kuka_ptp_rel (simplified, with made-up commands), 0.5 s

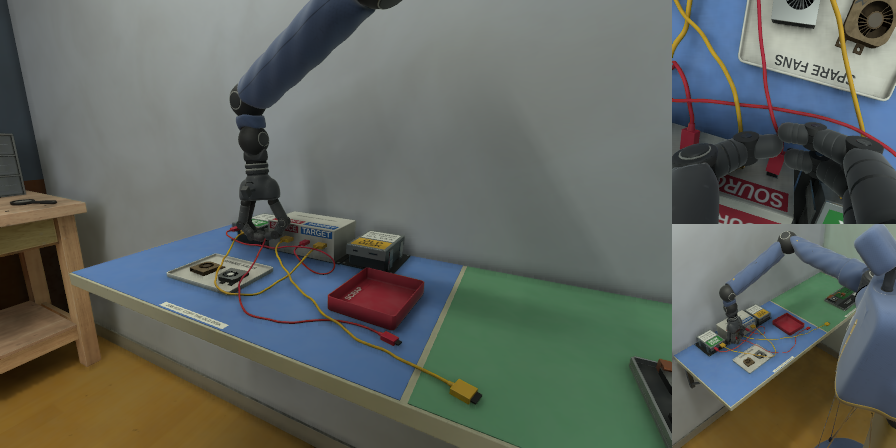R joints 95 37 -120 92 -68 2 71, 789 -300 49, -4 -8 -100, 29 95 -9, 0, tips 0 -13 158, 15 3 159, -15 11 160. Torso joints 823. Base. Camera -88 -477 332, 97 -2 -26, -1 -100 2

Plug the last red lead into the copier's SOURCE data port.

PTP_REL {A1 0.01, A2 -0.02, A3 0.04, A4 0.12, A5 -0.04, A6 -0.02, A7 0.13}
SET_thumb({thumb_x 0.0, thumb_y 0.9, thumb_z 0.1})
SET_index({index_x 0.0, index_y -0.9, index_z 0.7})
SET_middle({middle_x 0.0, middle_y -1.4, middle_z -0.3})
